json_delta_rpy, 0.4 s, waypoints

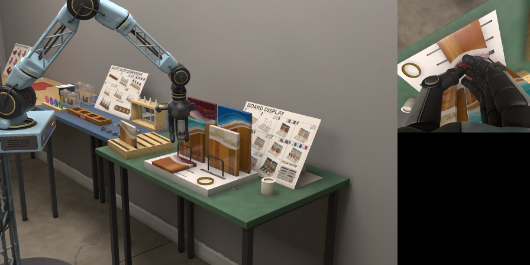R 726 6 160, 1 8 -100, -10 99 8, 0, tips 0 -9 175, 30 5 177, 0 10 179, -30 5 177. Base. Camera 595 -2060 812, 10 95 -29, 99 -10 0

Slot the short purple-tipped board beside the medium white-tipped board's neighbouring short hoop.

{"arm": {"position": {"x": -12.1, "y": 16.2, "z": -24.7}, "rotation": {"roll": -4.9, "pitch": 1.8, "yaw": 28.0}, "thumb": {"thumb_x": 0.0, "thumb_y": 1.3, "thumb_z": -0.3}, "index": {"index_x": 0.0, "index_y": 0.4, "index_z": 0.5}, "middle": {"middle_x": 0.0, "middle_y": -3.6, "middle_z": -1.2}, "ring": {"ring_x": 0.0, "ring_y": 0.4, "ring_z": 0.2}}}
